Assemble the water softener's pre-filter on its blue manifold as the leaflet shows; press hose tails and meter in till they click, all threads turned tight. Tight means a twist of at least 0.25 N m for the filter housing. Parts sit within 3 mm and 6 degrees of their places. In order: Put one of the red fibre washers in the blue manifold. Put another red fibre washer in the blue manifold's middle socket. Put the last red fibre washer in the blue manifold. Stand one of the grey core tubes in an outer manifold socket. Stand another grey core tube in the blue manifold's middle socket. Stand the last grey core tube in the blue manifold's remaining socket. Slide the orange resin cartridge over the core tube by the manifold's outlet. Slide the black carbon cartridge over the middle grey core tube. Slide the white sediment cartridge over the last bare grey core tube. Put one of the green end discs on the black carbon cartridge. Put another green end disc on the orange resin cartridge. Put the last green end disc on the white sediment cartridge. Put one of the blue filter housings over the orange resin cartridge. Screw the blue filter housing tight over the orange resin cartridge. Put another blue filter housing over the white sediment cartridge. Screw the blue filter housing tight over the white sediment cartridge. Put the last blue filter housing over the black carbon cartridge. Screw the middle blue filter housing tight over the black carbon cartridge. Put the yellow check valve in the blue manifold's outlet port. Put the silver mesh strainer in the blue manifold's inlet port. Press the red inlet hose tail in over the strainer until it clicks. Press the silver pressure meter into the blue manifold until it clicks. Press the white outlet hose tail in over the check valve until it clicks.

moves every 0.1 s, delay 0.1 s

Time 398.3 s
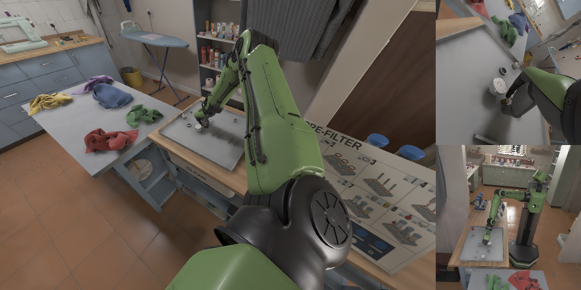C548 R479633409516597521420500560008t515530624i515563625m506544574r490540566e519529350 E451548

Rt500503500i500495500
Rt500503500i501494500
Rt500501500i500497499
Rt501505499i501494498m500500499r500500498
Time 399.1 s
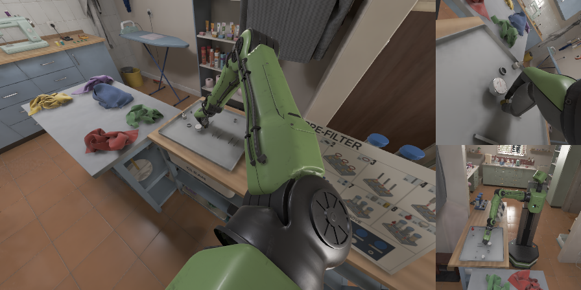C548 R479633409516597521420500560003t515533624i516557625m506544572r490540564e519529349 E451548

Rm500500497
Rm500500497r500500497
R500498500
R501491500500496500500m500500497r500501497
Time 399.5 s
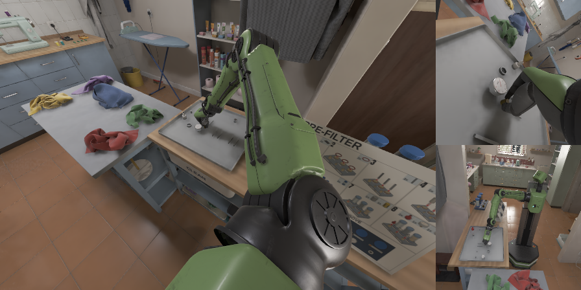C548 R479633409516597521420500560003t515533624i516557625m506544568r490540560e519529349 E451548

R501483500499493500500
R501477500497492502500m500500497r500501498
R500476499494492503500
R497475496491492503500m500500497r500501499
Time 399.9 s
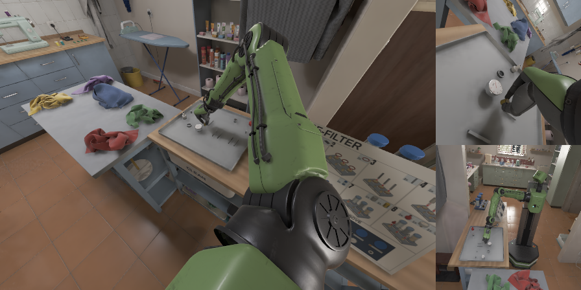C548 R479627409513597520416500554003t515533624i516557625m506544566r490541557e524526349 E451548

R493475493491491502500
R491477492492491501500
R492480491493492500500m500501499r500501499
R495488494
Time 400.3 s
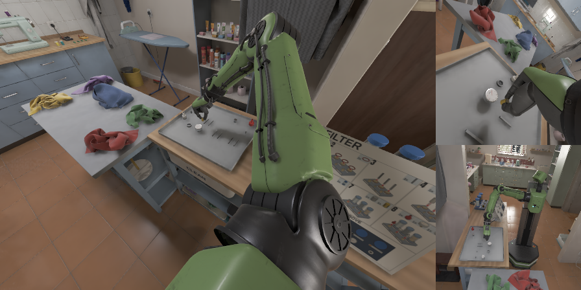C548 R476617406508599510410503542003t515533624i516557625m506544563r490542556e527522347 E451548

hold
R500500500500500500500
hold
hold
B500500495
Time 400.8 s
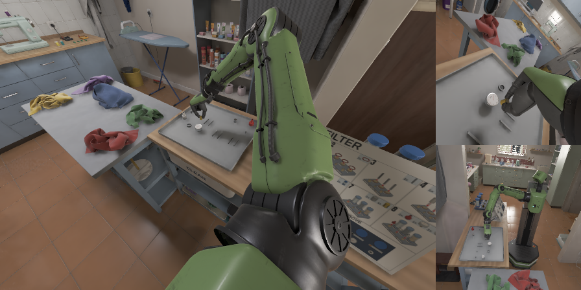C548 R475614404508599506408505539003t515533624i516557625m506545562r490543556e527521347 E451548

B500500486
B500500475
R502500500 B500500464
B500500454
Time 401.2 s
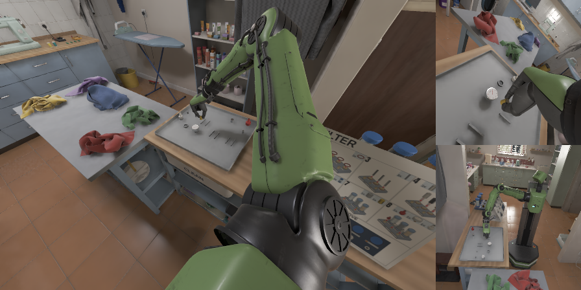C548 R475614405508599507408505539003t515533624i516557625m506545562r490543556e527521347 E451548

B500500446
R501499500 B500500439
B500500432
R501500500 B500500426
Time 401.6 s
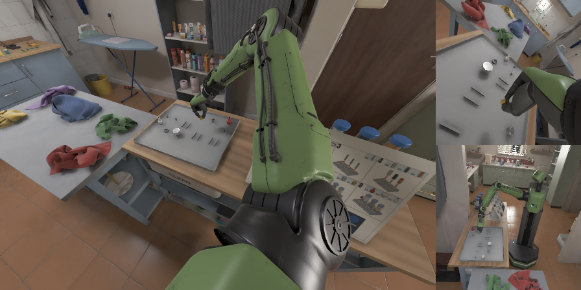C548 R475614405508599506408505539003t515533624i516557625m506545562r490543556e528521347 E451548

R501500500 B500500422
B500500419
B500500417
B500500418
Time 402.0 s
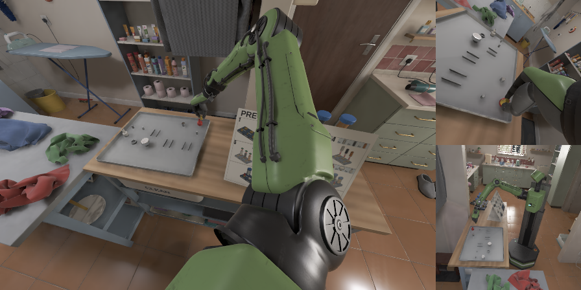C548 R476614405508599506408505539003t515533624i516557625m506545562r490543556e531521346 E451548

B500500419
B500500422
B500500426
B500500431
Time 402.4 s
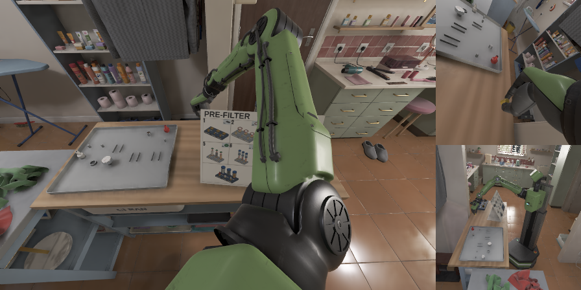C548 R476614405508600506408505539003t515533624i516557625m506545562r490543556e528521347 E451548

B500500438
B500500446
R499500499 B500500455
B500500464
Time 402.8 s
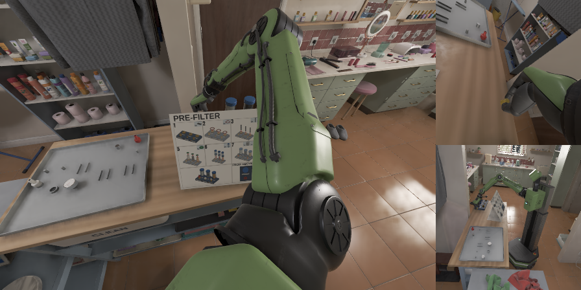C548 R476614405508600506408504539003t515533624i516557625m506545562r490543556e528521347 E451548

B500500474
R498499500 B500500484
hold
hold
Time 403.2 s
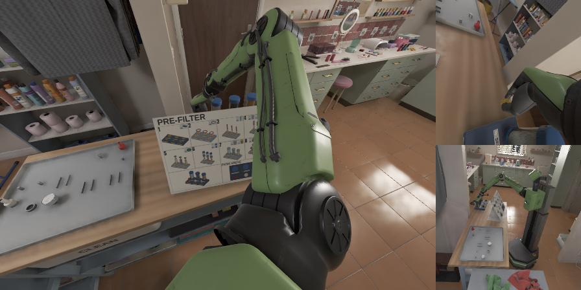C548 R475614405507600506408504539003t515533624i516557625m506545562r490543556e527521347 E451548

R499500499
hold
hold
R508489500498494502500
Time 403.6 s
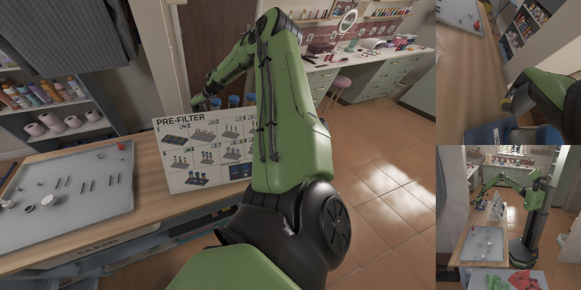C548 R475614404508600506408505539003t515533624i516557625m506545562r490543556e527521347 E451548

R517478499497487503500
R525473499496484505500
R529476499496483506500
R535482499497483506500
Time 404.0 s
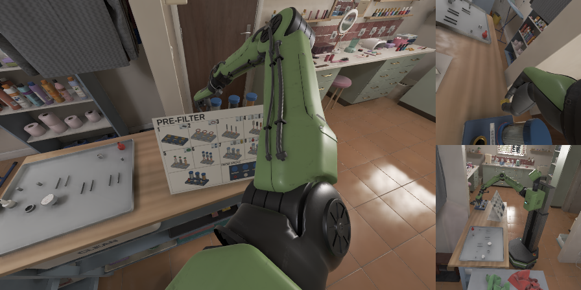C548 R481607404503600504403502524003t515533624i516557625m506545562r490543556e535521346 E451548

R542490500497484505500
R549497503499486504500
R553501506501488504500
R554503509503490502500
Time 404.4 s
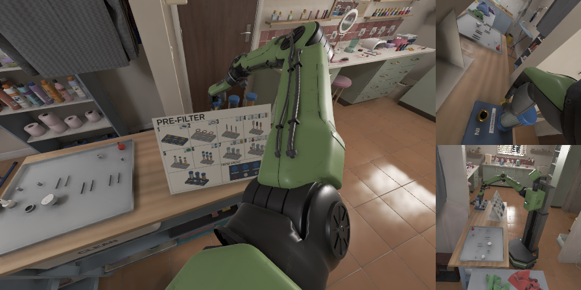C548 R498602405494600500400494501003t515533624i516557625m506545562r490543556e547527345 E451548

R553503511505493501500
R552505511507494500500
R552508509508495499500
R552513507508496498500
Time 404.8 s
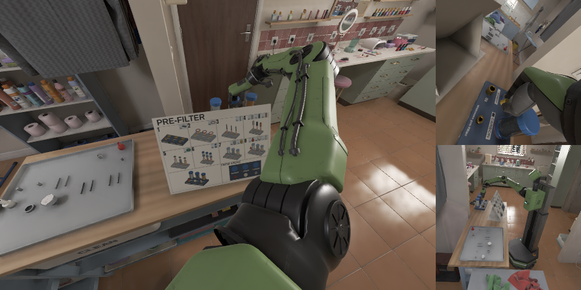C548 R523603410490599508401491488003t515533624i516557625m506545562r490543556e556537344 E451548

R550517505509496497500
R544519503509496496500
R536519501508497496500
R523519500506499497500
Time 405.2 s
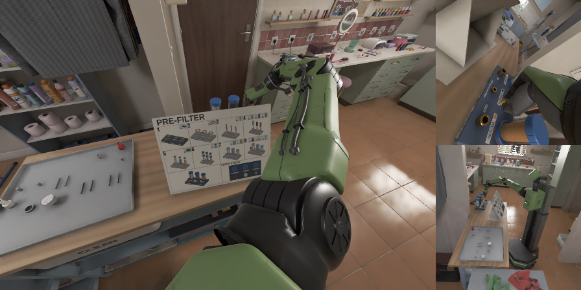C548 R541610412492598519402496482003t515533624i516557625m506545562r490543556e560543343 E451548

R512518500504500498500
R504512500
R501505500501500499500
hold
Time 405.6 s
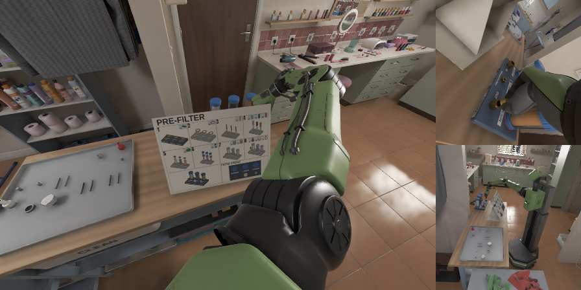C548 R548617412495597525402499481003t515533624i516557625m506545562r490543556e563546342 E451548

hold
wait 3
R501499500
hold
Rt501510497i501492498
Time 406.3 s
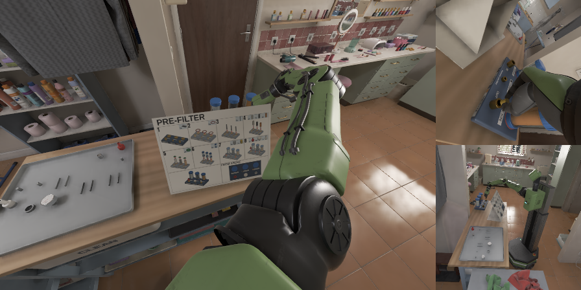C548 R548617412495597525402500481003t515533624i516557625m506545562r490543556e563546342 E451548

hold
hold
hold
hold
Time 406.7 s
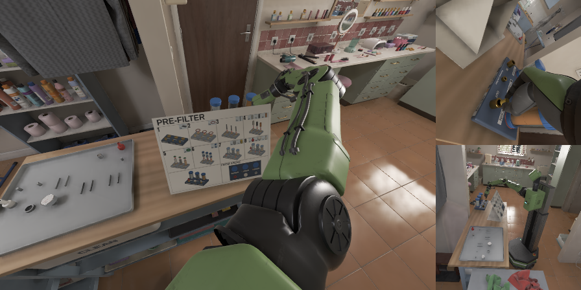C548 R548617412495597525402500481003t515534624i516558626m506545562r490543556e563546342 E451548

hold
R499502499
R499504498
R500504498500499500500
R500502499
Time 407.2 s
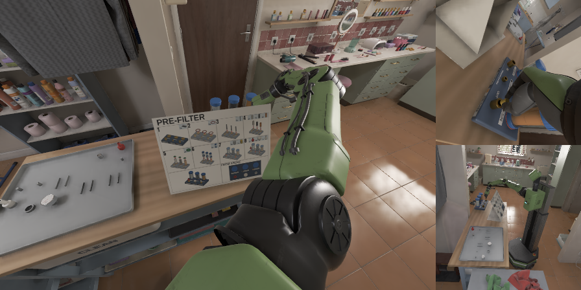C548 R548618412495597525402500480003t515534624i516558626m506545562r490543556e563547342 E451548

R499504499500501500500
R499506500500502500500
R500505500500502500500
hold
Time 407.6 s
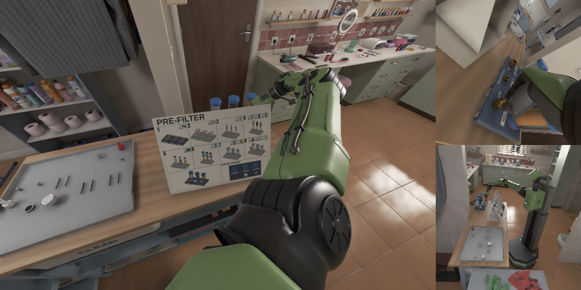C548 R548620411495597526402500482003t515534624i516558626m506545562r490543556e563547341 E451548

hold
hold
hold
Rt502508498i502490497
hold
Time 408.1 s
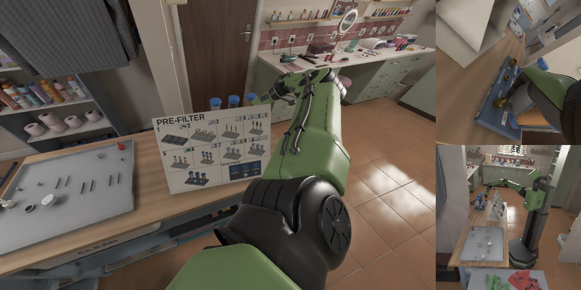C548 R548620411496597525402500482003t515534624i516558626m506545562r490543556e564547341 E451548

hold
R500502500500501500500
R500503500
R500502500500501500500
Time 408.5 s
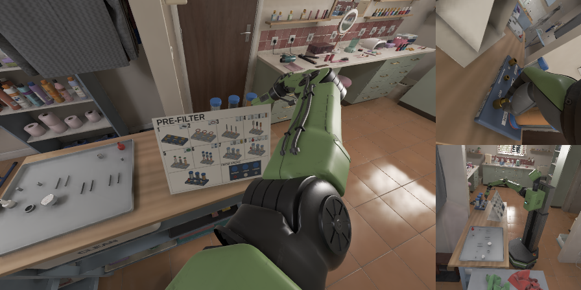C548 R548620412496597526401500483003t515534624i516558626m506545562r490543556e564547341 E451548

hold
hold
Rt501506498i501493498
Rt500502499i500498499
Rt500499500i500501500
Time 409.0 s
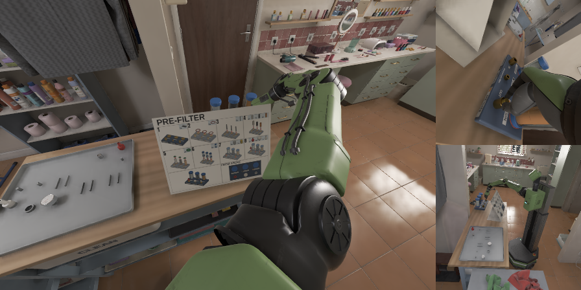C548 R548621412496597526401500484003t516534624i516558626m506545562r490543556e564547341 E451548

Rt500498500i500502500
Rt500497500i500503500
Rt500496500i499504500
Rt500494500i499507499m500499505r500498504
